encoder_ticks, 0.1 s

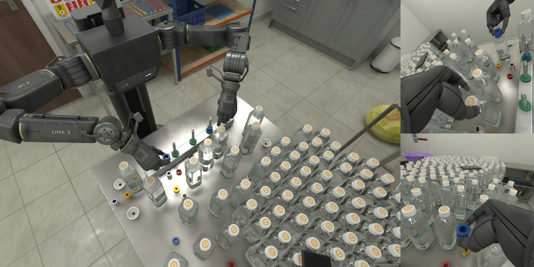R joints 121 56 -122 120 67 -36 96, 527 -122 226, 5 58 -82, 100 -9 0, 11, tips 13 22 104, 13 53 105, 6 38 52, -8 35 47, -18 34 43. L joints 95 51 -81 104 95 -64 16, 524 121 249, -10 -10 -99, -75 67 0, 21, tips 13 -16 105, 13 -63 106, 5 -36 62, -8 -34 55, -18 -33 50. Torso joints 694. Base. Camera 831 -242 823, -43 38 -82, 64 77 3
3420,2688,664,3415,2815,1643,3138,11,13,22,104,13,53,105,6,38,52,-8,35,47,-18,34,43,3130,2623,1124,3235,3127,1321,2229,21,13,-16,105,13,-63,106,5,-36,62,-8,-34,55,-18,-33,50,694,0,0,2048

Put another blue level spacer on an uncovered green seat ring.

3347,2635,723,3567,2580,1494,3455,0,14,36,100,15,38,100,6,38,52,-8,35,47,-18,34,44,3130,2623,1124,3235,3126,1321,2229,21,12,-16,105,13,-63,106,5,-36,62,-8,-34,54,-17,-33,49,694,0,0,2048
